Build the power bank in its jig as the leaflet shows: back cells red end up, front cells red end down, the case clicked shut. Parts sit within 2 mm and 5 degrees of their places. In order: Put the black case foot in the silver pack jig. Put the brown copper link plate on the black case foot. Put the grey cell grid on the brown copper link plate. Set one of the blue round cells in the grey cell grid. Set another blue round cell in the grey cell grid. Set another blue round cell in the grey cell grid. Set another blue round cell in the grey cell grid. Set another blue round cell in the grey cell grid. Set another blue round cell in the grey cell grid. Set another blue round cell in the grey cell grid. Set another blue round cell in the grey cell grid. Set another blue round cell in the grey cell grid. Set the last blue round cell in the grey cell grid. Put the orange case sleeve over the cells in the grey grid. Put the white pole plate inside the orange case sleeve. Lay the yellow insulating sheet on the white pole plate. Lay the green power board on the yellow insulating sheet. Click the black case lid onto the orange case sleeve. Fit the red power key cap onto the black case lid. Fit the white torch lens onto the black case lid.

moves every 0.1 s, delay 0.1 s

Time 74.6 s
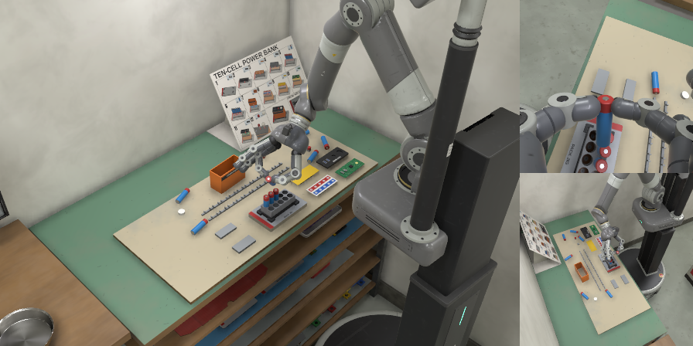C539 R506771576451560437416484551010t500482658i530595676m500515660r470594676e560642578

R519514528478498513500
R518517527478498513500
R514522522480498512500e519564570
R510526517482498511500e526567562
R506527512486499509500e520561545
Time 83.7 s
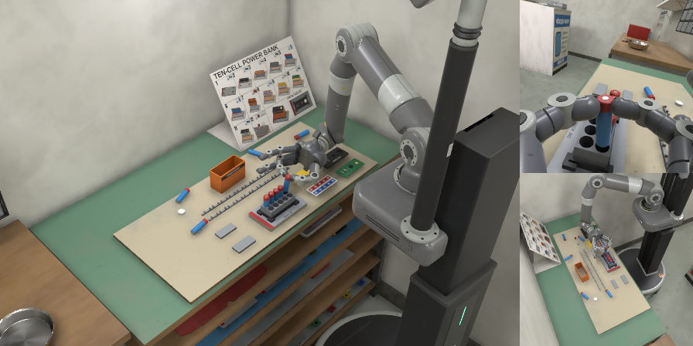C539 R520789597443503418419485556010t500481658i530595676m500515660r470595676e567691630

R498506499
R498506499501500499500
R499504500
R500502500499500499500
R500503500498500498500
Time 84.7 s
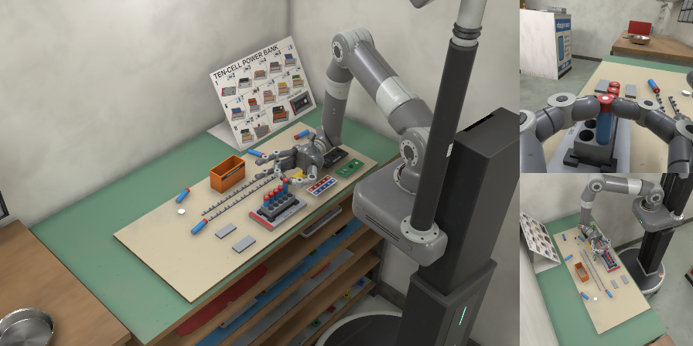C539 R518793598443502418418496557010t500481658i530595676m500515660r470595676e565696631

R500510500
R500510500e497510501
R500508500500500500500e496509500
R500505500
R500501500
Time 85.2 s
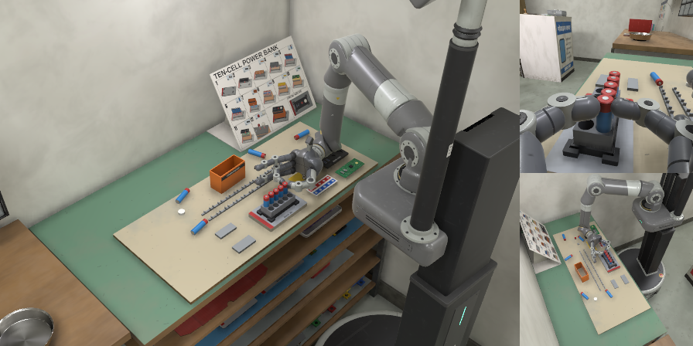C539 R517798598444502417417500556010t500481658i530595676m500515660r470595676e563701631

hold
hold
Rt500505498m500493497
Rt500501500m500499500
Rt500498500m500501500
Rt500497500m500503500
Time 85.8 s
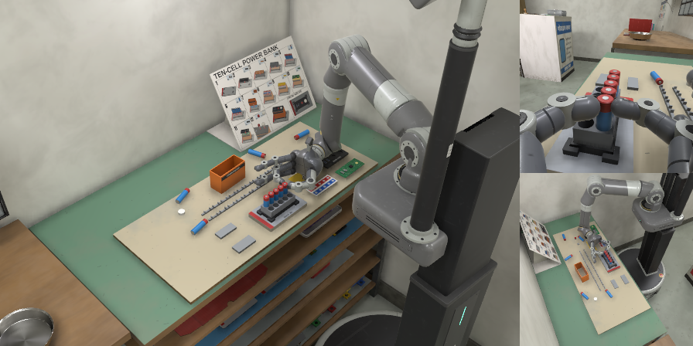C539 R517798598444502417417500556011t500481658i530595676m500515660r470595676e563701631

Rt500496500m500504500
Rm500503500
Ri500505497m500503500r500505497
Ri500512494r500512494
R499495500501500499500t500501500i500516491r500520489
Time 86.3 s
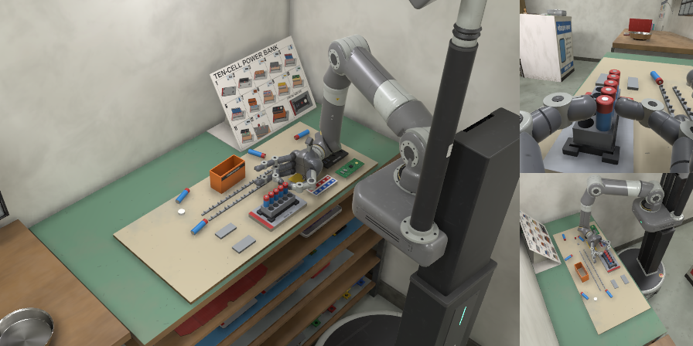C539 R517798598444502417417500556019t500477658i530596675m500519660r470596675e563701631

R499486499503500498500i500520488r500519488
R493481496509500495500t500500501i500517489r500515489
R482481491516501490500t500499500i500512491r500510492
R473483486521501487500
R466488482523501486500i500503497r500503497e470438438
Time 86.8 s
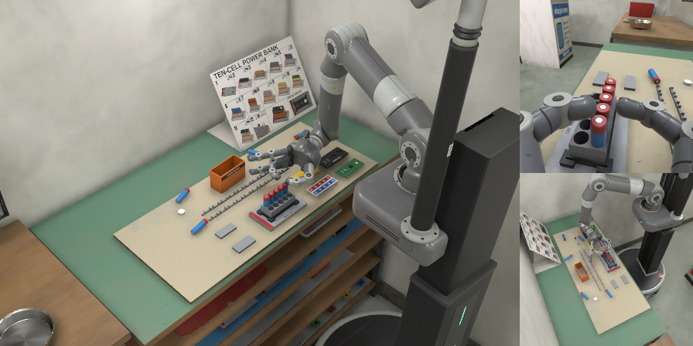C539 R514792597443517419418499557020t500478658i530622660m500520660r470621660e557685622

R461493480524501485500i500504496e483443439
R458496479524501485500r500501499e494449443
R457498478524501486500i500505496e499457447
R455501477524501486500i500503497e499465450
R457503478523502487500i500503497e498475456
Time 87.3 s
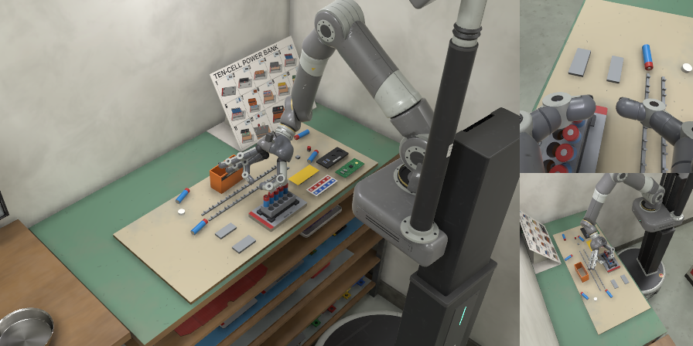C539 R492789586453563438418496557020t500477658i530622659m500520660r470624657e549657591

R459505480521502488500i500501499e495485462
R462506481520501489500e489493464
R462507481519501490500e483499462
R463509481519501490500e477506458
R464512482518501490500e473513453
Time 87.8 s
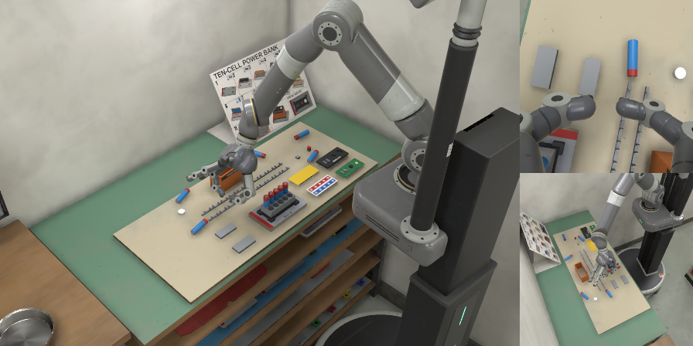C539 R471793575469590468419493558020t500477658i530625657m500520660r470624657e544651570

R464513482518500490500e471520448
R465517482519500490500e469528444
R466521482520501490500e468536445
R474524486515501492500e474536460
R484525493508500496500e481529479
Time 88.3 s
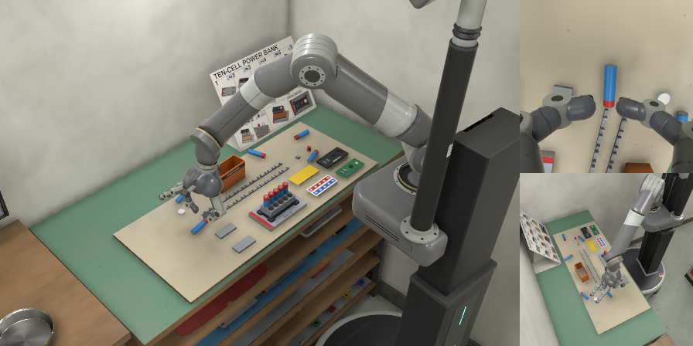C539 R452801565487599500418489556020t500477658i530625657m500520660r470624657e528663544

R494517500e490517491
R499507501
hold
hold
hold
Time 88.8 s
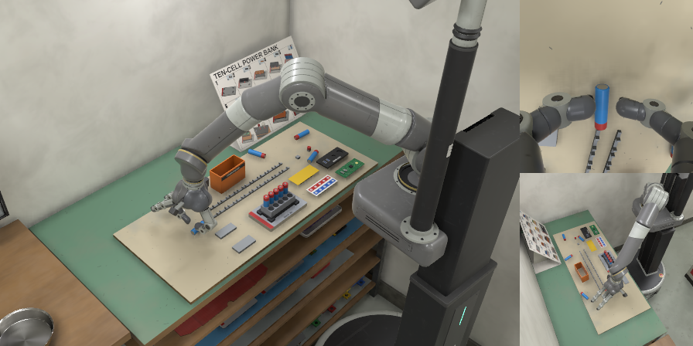C539 R447808563490599507418488556020t500477658i530625657m500520660r470624657e523671538

hold
hold
hold
R501500501
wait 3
R500506500
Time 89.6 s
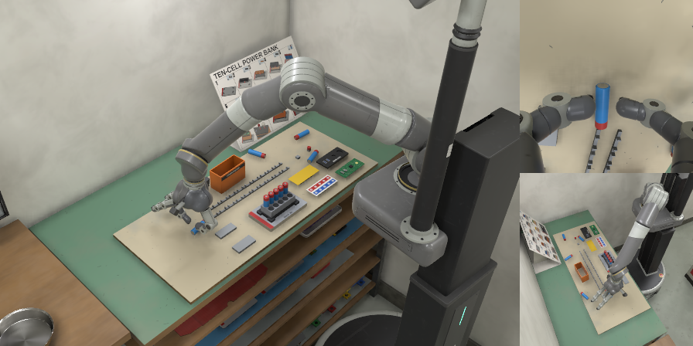C539 R448808564490599507418488556020t500477658i530625657m500520660r470624657e523671538

R500513500
R500515500
R500513500
R500509500
R500505500t500504500m500496500
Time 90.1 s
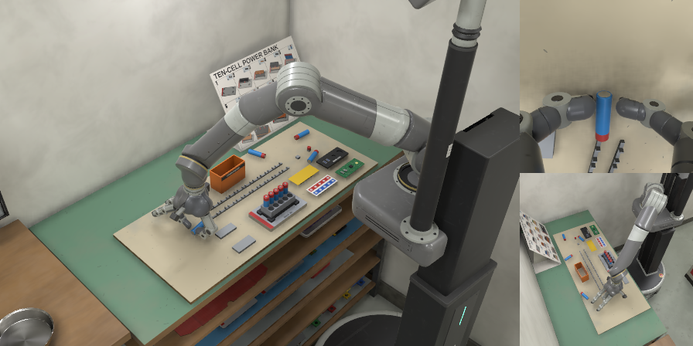C539 R448814564491599507418488556020t500477658i530625657m500520660r470624657e521675539

R500502500t500505500m500495500
Rm500495500
Rt500501500m500495500
Rt500500499i500499501m500497498
Rt500504497i500494505m500491495r500494505
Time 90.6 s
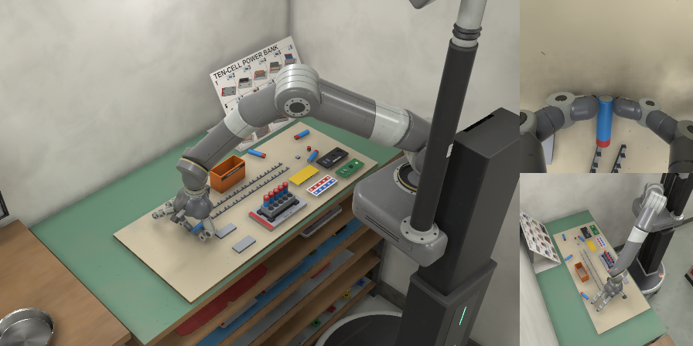C539 R448815564490599507418488556013t500480658i530625657m500516661r470624657e521676539

Rt500508495i500493506m500487492r500493506
Rt500509496i500493506m500487493r500492506
R500498500t500510496i500492506m500486493r500492506
R501486501i500492506r500492506
R503471501499499501500i500492506m500485492r500492505
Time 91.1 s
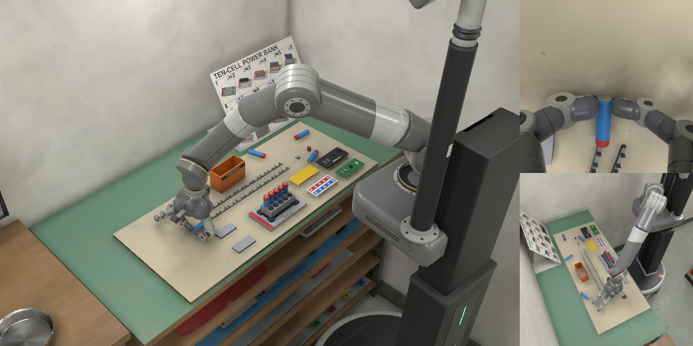C539 R448815564490599507418488556010t500481657i530616664m500514660r470615664e521676539

R511456503493498505500t500509495i500492505r500492505e523462512
R521449506486497508500i500492505r500492505e534451530
R528452509482497510500r500492505e540452544
R532459510481497511500i500494503r500492504e541459545
R534465509481496511500r500493503e539468540
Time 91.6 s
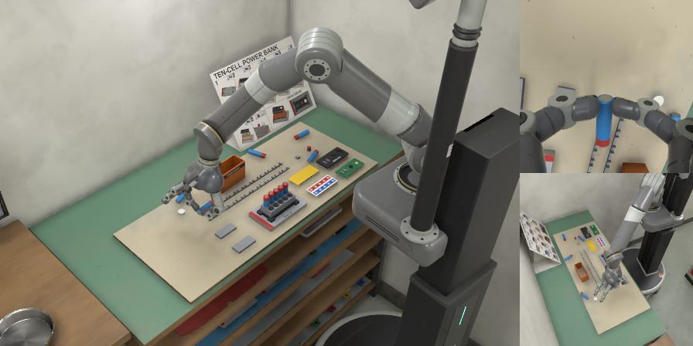C539 R455793566479597490417488554010t500481658i530605672m500514660r470603672e535655550

R535471508481496511500i500496502r500495502e534477534
R535476509481497511500i500496502r500496502e528485531
R535479509481497512500e525491534
R537483509480497513500
R539487510479497513500i500498501
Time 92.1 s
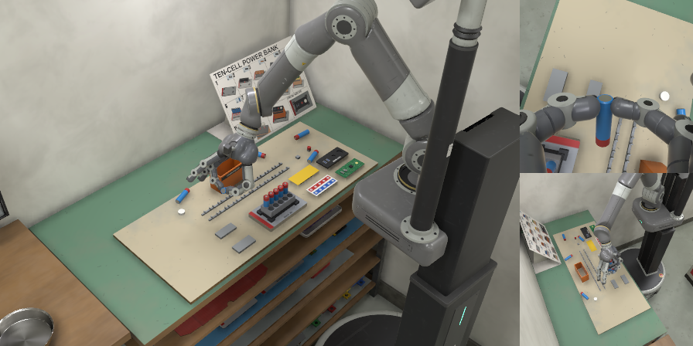C539 R474777570462582457416488553010t500481658i530598675m500514660r470595676e553643568

R540489510479496514500
R540495510478496515500
R541502510476497516500
R541506511475497516500
R534512509477497515500
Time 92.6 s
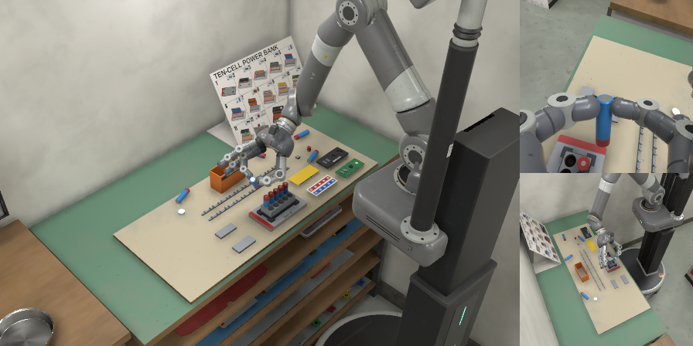C539 R495772574447547429416486553010t500481658i530596676m500514660r470594677e561650595

R525520506481498514500
R519526504483499513500e509565555
R514529504485499510500e507563543
R507531502491499505500
R501525500496499502500
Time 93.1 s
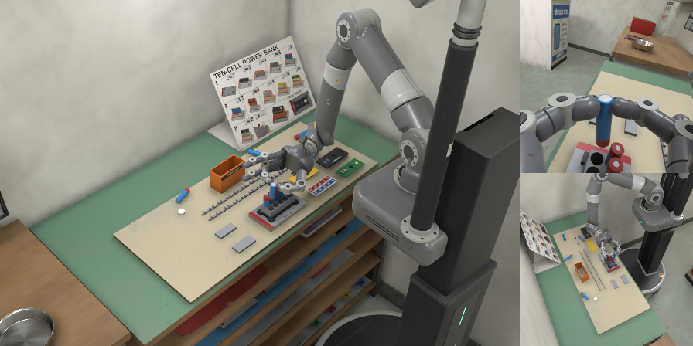C539 R508782578443507418418484556010t500481658i530596676m500514660r470594677e567681625

R499512499
hold
hold
hold
hold
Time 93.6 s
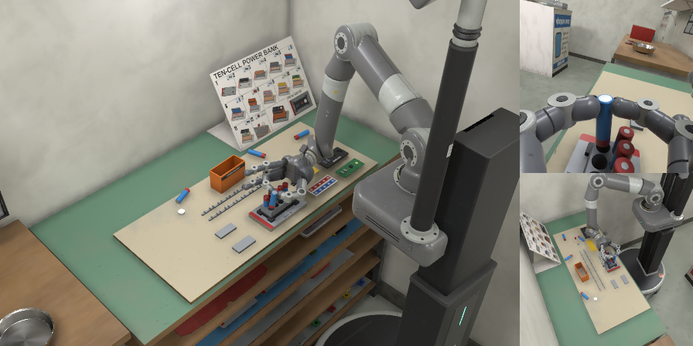C539 R509789578444503418418484555010t500481658i530596676m500514660r470594677e566690629

R499503501
R497505501500501500500
R497505500
R499504500
R500503500500500499500
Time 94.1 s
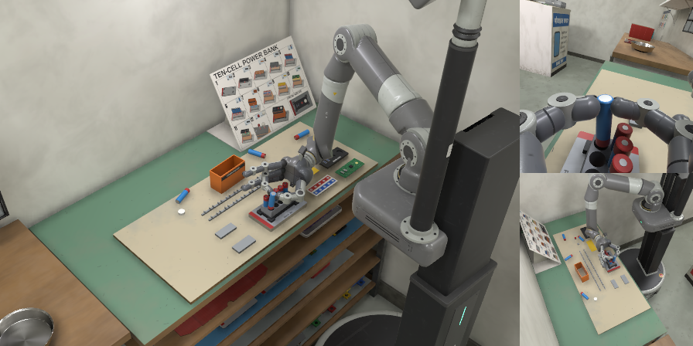C539 R508790578443503418419485556010t500481658i530596676m500514660r470594677e566691630

R500503500499500498500
R499503501496500496500
R497503503494500494500
R497504504494500494500
R497505503494500495500
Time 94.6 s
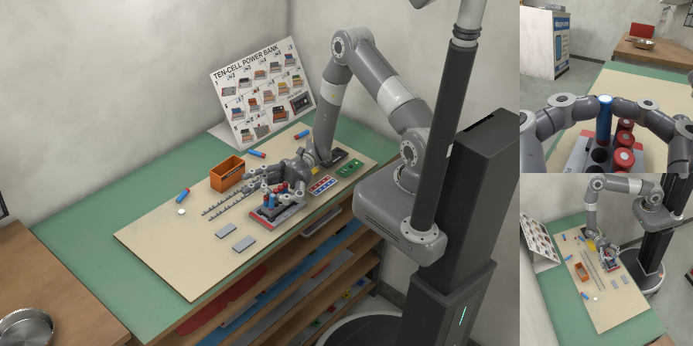C539 R507792579443502418418492557010t500481658i530596676m500514660r470594677e564694630

R498503501496500497500
hold
hold
hold
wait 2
R500500499
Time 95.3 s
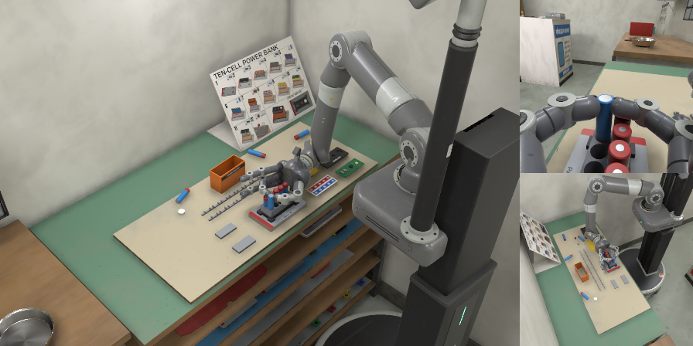C539 R506794579443501418418500557010t500481658i530596676m500514660r470594677e563696630

hold
hold
Rt500507496i500499500m500489494
Rt500502499m500496499
Rt500499500i500501500m500501500
Rt500498500i500501500m500502500
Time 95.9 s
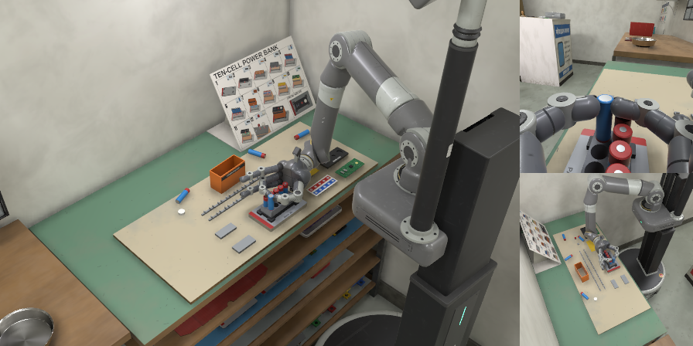C539 R506794579443501418418500557010t500481658i530595676m500515660r470594677e563696630

Rt500496500m500504500
Rt500496500m500504500
Ri500505497m500504500r500506497
Rt500499500i500515491r500516491
R500499500i500517490r500520489
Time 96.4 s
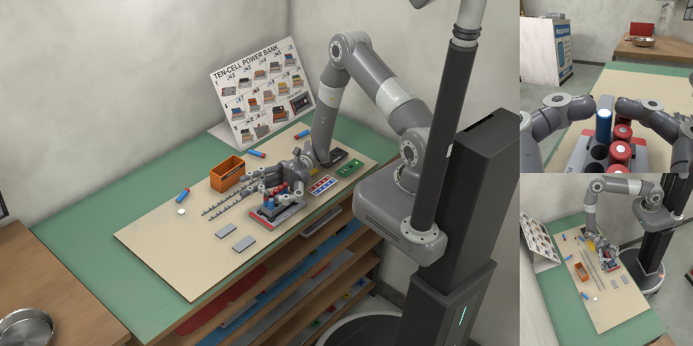C539 R506794579443501418418500557019t500477658i530599675m500519660r470597675e563696630

R499492500502500498500t500501500i500516489r500520488
R496486501506500496500t500501500i500514489r500514490
R485486504515501492500i500511492r500509493e494451477
R472489507524501488500e495440467
R460493510528500486500i500503497r500504496e486439454
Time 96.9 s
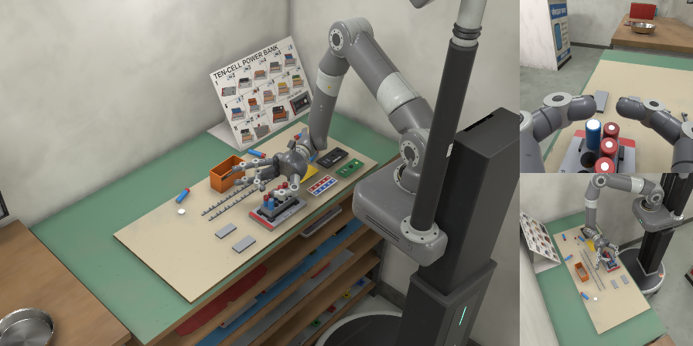C539 R501789580443519420418498557019t500478658i530622659m500520660r470621660e562684624

R452498512530500485500t500499500i500501499e475448443
R446501513530500485500i500501499e478460447
R444503514529500486500r500501499e484473458
R445505515528500487500e483485466
R446507514527500487500e477494467
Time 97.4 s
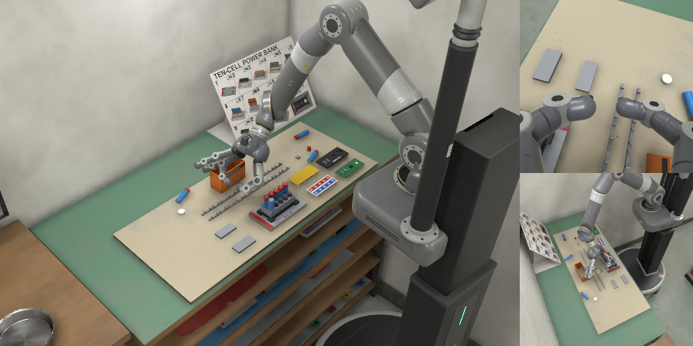C539 R474791588456570443416491553020t500477658i530624657m500520660r470624657e552661600

R446508512527500487500e469503464
R446511512526499488500e462512461
R447514512526499488500e456523458
R450518511526499487500e454533457
R453522510525499487500e454544455
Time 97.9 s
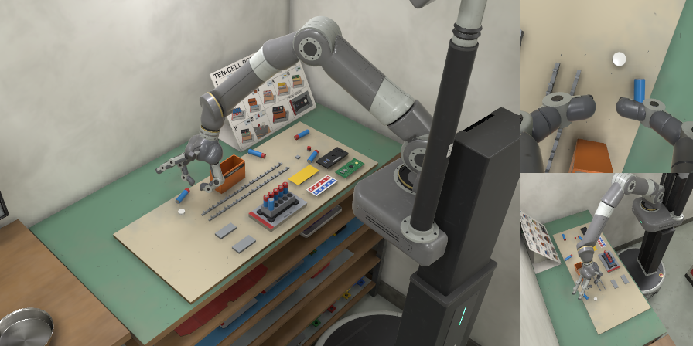C539 R446797595477596482412488546020t500477658i530624657m500520660r470624657e534666581

R463524509520499490500
R477524506512498495500
R490518504
R498509503
R501503501502500500500
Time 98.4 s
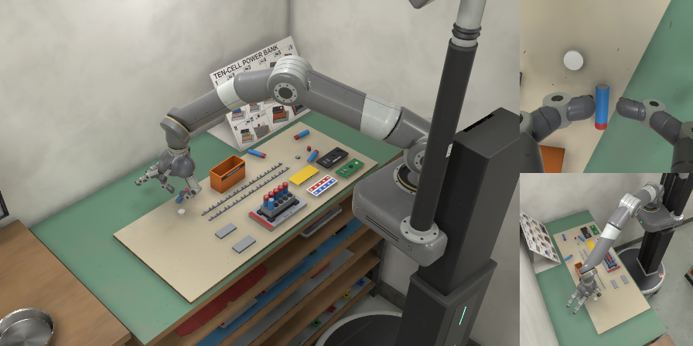C539 R431807599489599504410488542020t500477658i530624657m500520660r470624657e518686567

R501501500
hold
R501504502
R501511501
R501515500
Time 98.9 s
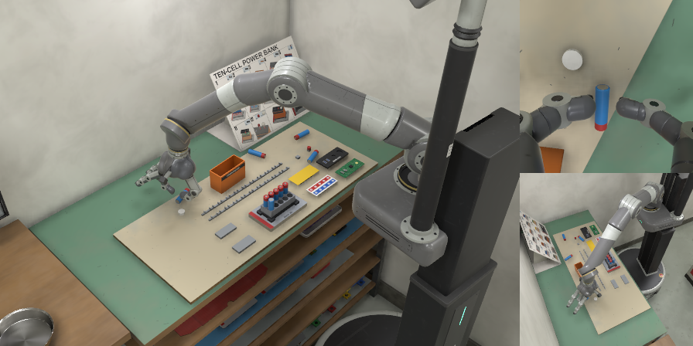C539 R432809599489599506410488541020t500477658i530624657m500520660r470624657e518686567

R500514500
R500511500
R500508500
R501505500t500505500m500495500
hold
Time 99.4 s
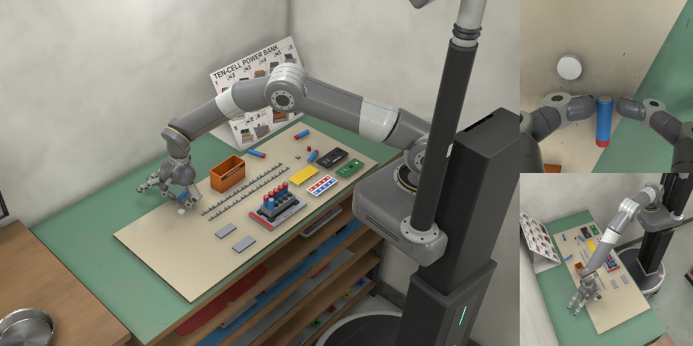C539 R432815599489599506410488541020t500477658i530624657m500520660r470624657e516691567

Rt500505500m500495500
Rt500499500m500499499
Rt500502498i500497503m500493496r500497503
Rt500506496i500494505m500488493r500493506
Rt500509495i500493506m500485492r500493506
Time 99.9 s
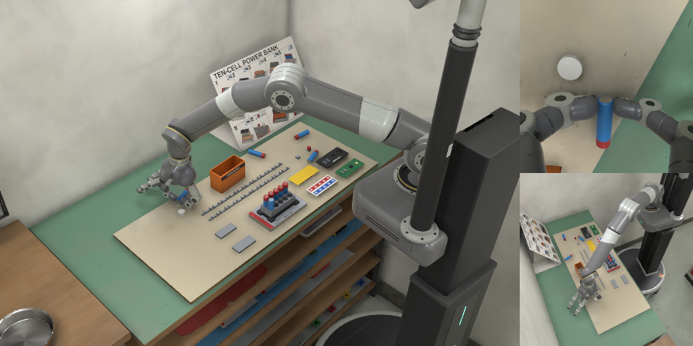C539 R432815599489599506410488541012t500480658i530623658m500515660r470623658e516691567

Ri500492506m500488493r500492506
R500493500t500509496i500492506m500487494r500492506
R501480500i500492506r500492506
R505464500498500501500t500509496i500492505m500486493r500492505
R511451499494500504500i500492505r500492505
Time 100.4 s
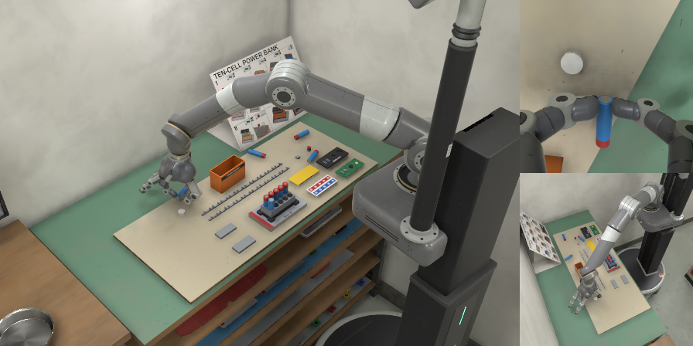C539 R432810599489599505410488541010t500481657i530611667m500514660r470611668e517688567

R520445498489500506500i500492505r500492505
R529445496485499508500i500492505r500492505
R538450494481498510500t500509495i500492504e549449530
R546456493479498511500e550455524
R551464492478499512500e547464518
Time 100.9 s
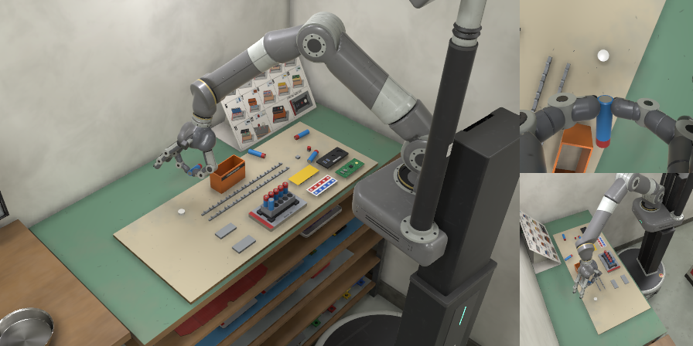C539 R447782596474595481411484543010t500482657i530599675m500515660r470600675e536661578

R553471491477499512500i500497501e541473514
R554478491476498512500e533482514
R555485491476498513500e530490522
R556491490476498513500
R558497489475498514500
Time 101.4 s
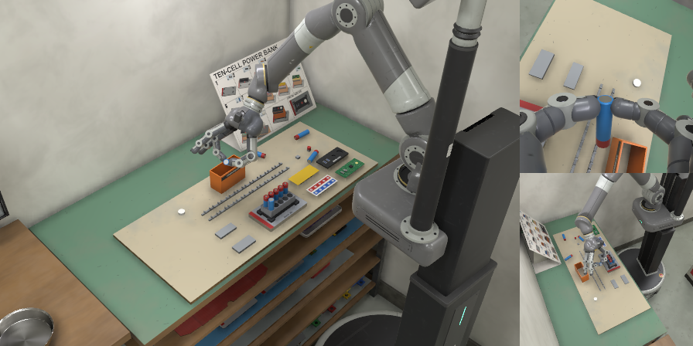C539 R476769590455571445414482548010t500482657i530595676m500514660r470599675e558647586

R558503489474498514500
R555511489474498514500
R551518489474498515500
R541525490477498513500
R529530492481499511500
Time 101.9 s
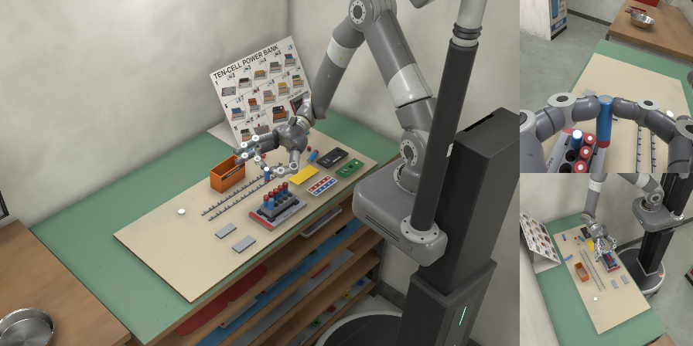C539 R505773584443527422418483554010t500482657i530595676m500514660r470599675e572659613

R521532493484499509500
R512532495489499506500e505557530
R505529497494499503500e498542517
R500519498e496523507
hold
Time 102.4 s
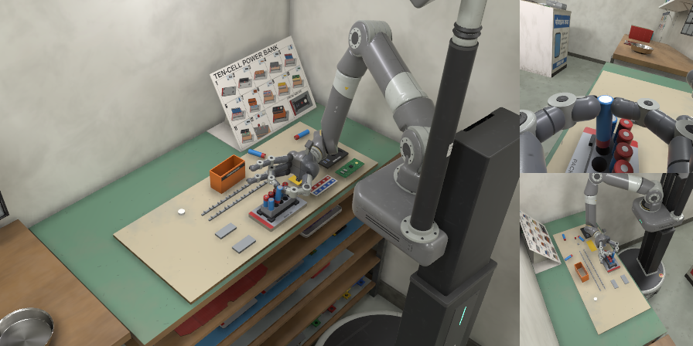C539 R513788582443502418419484556010t500482657i530595676m500515660r470599675e577690634

hold
hold
R498502500
R497504500
R498504500
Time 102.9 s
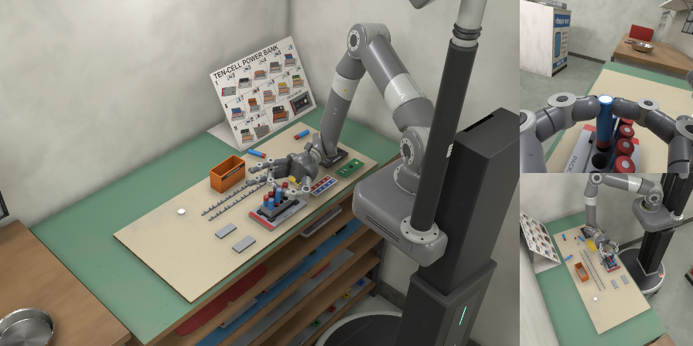C539 R512790582443503418419485556010t500482657i530595676m500515660r470599675e576692634

R499503500
R500503500500500499500
R500503501499500498500
R498503502496500496500
R497503503494500494500
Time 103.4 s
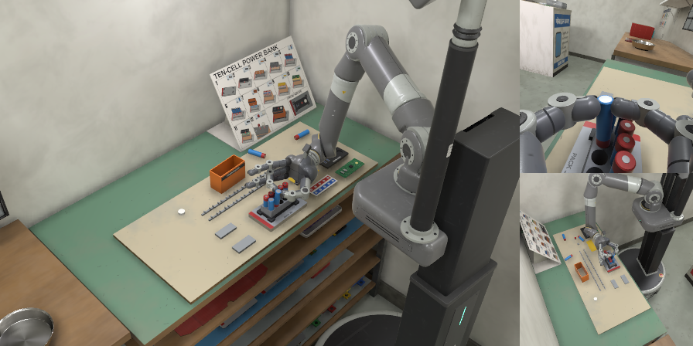C539 R511791582443503418418487556010t500482657i530595676m500515660r470599675e575693634

R497505503493500494500
R498506503494500494500
R498504502
hold
hold
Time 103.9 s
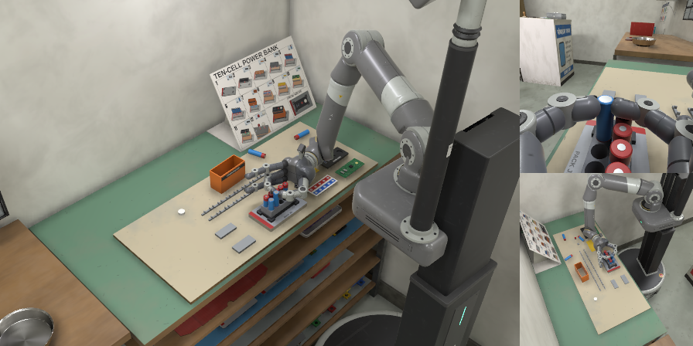C539 R510794583444500417417500556010t500482657i530595676m500515660r470599675e573697635

hold
Rt500507497m500489495
Rt500502499m500496499
Rt500499500m500501500
Rt500498500m500502500
Rt500496499m500503499
Rt500496500m500503500
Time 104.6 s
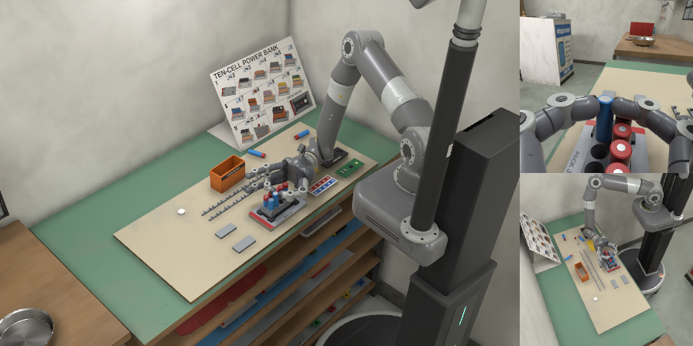C539 R510794583443501418418500557012t500481658i530595676m500515660r470599675e573697635

Rt500498500i500508496m500503500r500507496
Ri500519490r500514491
R500498500i500520488m500502500r500515491
R500491501501500499500i500518488r500514490
R500484503504500495500i500512491r500512490
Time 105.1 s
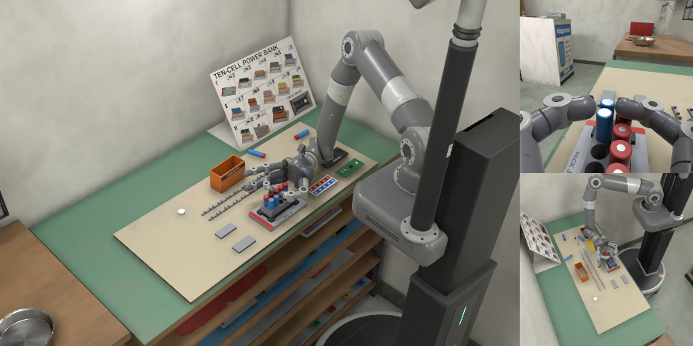C539 R510793583443501418418500557019t500478657i530611668m500519660r470611668e573697634

R498482510507501485500i500508493r500509492e498453482
R495483519508502475500i500504496r500506495e491441470
R493487531509504468500r500504497
R489491539510507464500
R487494544510511464500
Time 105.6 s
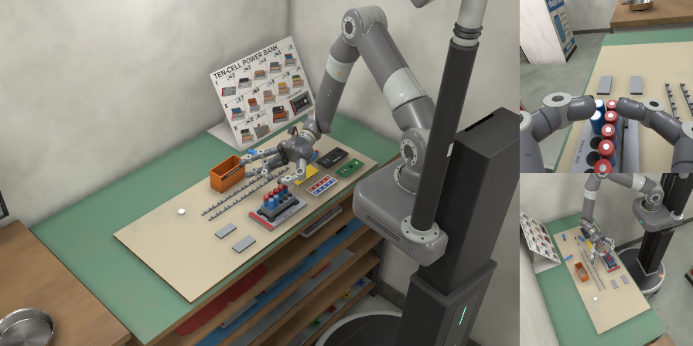C539 R508786592446530421423521561019t500478657i530624658m500520660r470624657e568672621

R487497547510514465500
R487501549511516467500
R486504549512518468500
R485506550514520469500
R485509552515522471500
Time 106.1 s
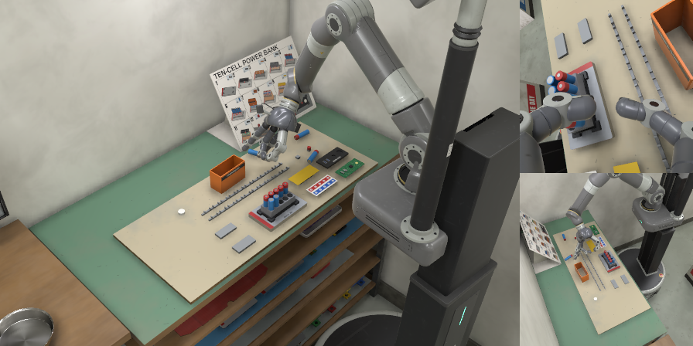C539 R502786618463574444467545583020t500478657i530624657m500520660r470625657e554659600

R485513553517524473500e459517469
R485516553518526474500
R485519550520528476500
R486522549521528479500
R488525543521527483500
